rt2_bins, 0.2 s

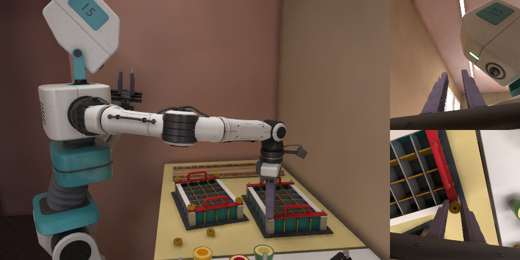R 498 -528 897, 0 0 -100, -79 -62 0, 25. L 233 -27 1330, -14 -65 74, -92 36 14, 30. Base. Camera -130 -1144 1347, 50 84 -21, 86 -51 -3

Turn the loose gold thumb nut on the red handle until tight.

0 128 128 128 128 128 47 225 128 128 128 128 128 128 195 128 128 128
